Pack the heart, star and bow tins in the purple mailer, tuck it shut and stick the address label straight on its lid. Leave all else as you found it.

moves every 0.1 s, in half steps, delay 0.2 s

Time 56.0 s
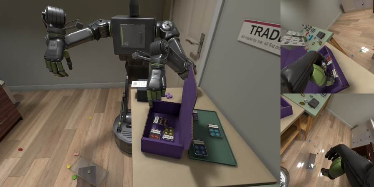C535 R416568395503597524487524404036t515521624i521572625m504572625r488573622l472575609e378556457 L508589373505600499519500598034t515487625i515420625m506456574r490460566l478461559e565584431

L463502505500504503500
L483506501
L496506501
hold
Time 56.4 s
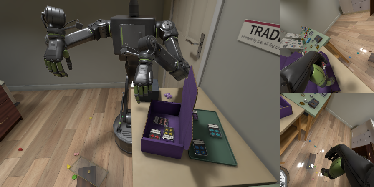C535 R416568395503597524487524404036t515521624i521572625m504572625r488573622l472575609e378556457 L501589373504600499521500598034t515487625i515420625m506456574r490460566l478461559e559584429

L501500502
hold
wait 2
B500499502
B499495509
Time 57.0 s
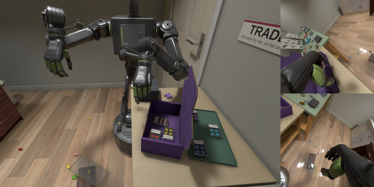C535 R416568395503597524487524404036t515521624i521572625m504572625r488573622l472575609e378556457 L501590373504600499521500598034t515487625i515420625m506456574r490460566l478461559e559584429

B499490519
B499484528
B498478537
B498473546
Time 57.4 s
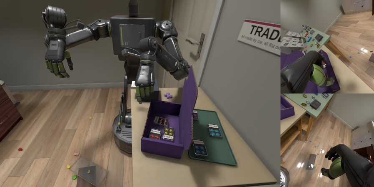C535 R419568392502597524492524403036t515521624i521572625m504572625r488573622l472575609e377556452 L505590375504600499516500599034t515487625i515420625m506456574r490460566l478461559e559584434

B498470554
B498466561
B498462568
B498459572
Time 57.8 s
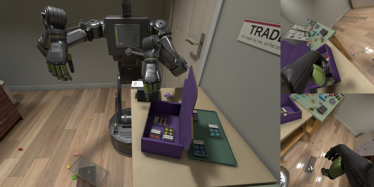C535 R427568383498597524510524403036t515521624i521572625m504572625r488573622l472575609e375556437 L514590382504600500498500600034t515487625i515420625m506456574r490460566l478461559e558584448

B498457577
B498456579
B498455580
B498454581
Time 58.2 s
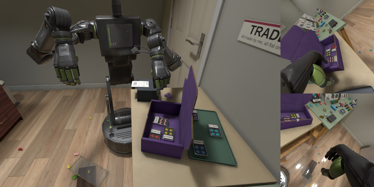C535 R438568375493597523529524407036t515521624i521572625m504573625r488573622l472575609e377556415 L524590391504600501478500597034t515487625i515420625m506456574r490460566l478461559e552584467

B498455581
B498457577
B498457575
B498461570
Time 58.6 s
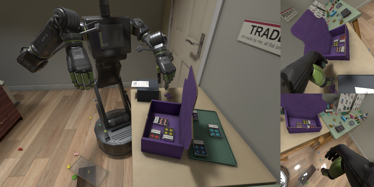C535 R453568369488597521551524417036t515521624i521572625m504573625r488573622l472575609e384556392 L532590405503600502455500589034t515487625i515420625m506456574r490460566l478461559e542584485

B498464565
B498467559
B498472550
B498477542
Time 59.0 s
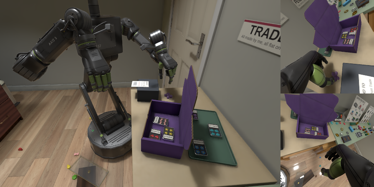C535 R466568366484597518566524429036t515521624i521572625m504573625r488573622l472575609e394556375 L537590417503600502438500578034t515487625i515420625m506456574r490460566l478461559e530584498

B498481534
B499486525
B499492514
B499497505
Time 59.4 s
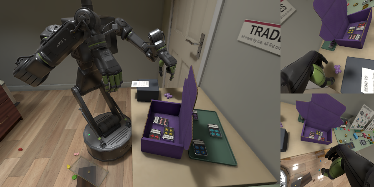C535 R474568366482597516574524437036t515521624i521572625m504573625r488573622l472575609e401556367 L538590425503600503429500571034t515487625i515420625m506456574r490460566l478461559e523584504

hold
hold
hold
hold
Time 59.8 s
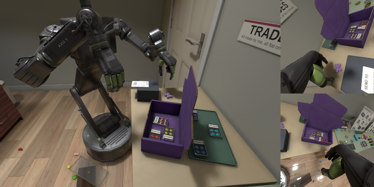C535 R474568366482597516574524437036t515521624i521572625m504573625r488573622l472575609e401556367 L538590426503600503429500571034t515487625i515420625m506456574r490460566l478461559e522584505

hold
hold
hold
hold
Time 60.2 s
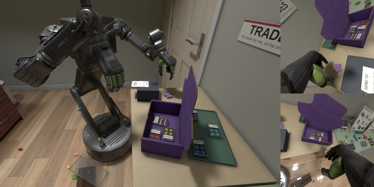C535 R474568366482597516574524437036t515521624i521572625m504573625r488573622l472575609e401556367 L538590425503600503429500571034t515487625i515420625m506456574r490460566l478461559e522584504

Lt500501500i501498500m500500501
Lt500507501i502491501m499499514r500501505l501501501
Lt500516501i504482501m498488534r499497529l501502516
Lt500521499i505482500m498458547r496469552l499488540
Lt500518497i504485497m499446534r497438547l493455546
Lm500456515r499439524l492435524
Lm500474502r501468504l495452504
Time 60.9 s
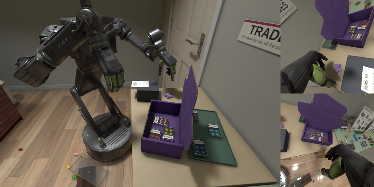C535 R474568366482597516574524437036t515521624i521572625m504573625r488573622l472575609e401556367 L538590425503600503429500571083t515508624i520399626m504421624r487432619l477449601e522584504

Lm500488500r501487498l499475493
Lr500494499
Ll500496498
Lt500496501i501499500m500502500r500502500l500502501
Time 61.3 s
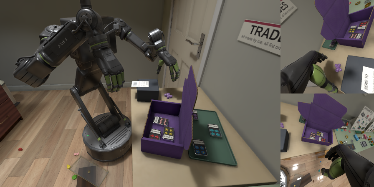C535 R474568366482597516574524437036t515521624i521572625m504573625r488573622l472575609e401556367 L538590425503600503429500571096t515512623i520399626m504395626r488397622l472398604e522584504

R507504496499498498500e499494498 Lt500483502i501509500m500512500r500512500l500510505
R520514489500496497500e496494498 Ll500508504
R536528478501490494500e503500500 Lt500487500i500509499m500512500r500511500l500508503
R552540465501482489500 Lt500490500i500509499m500512500r500512500l500511502
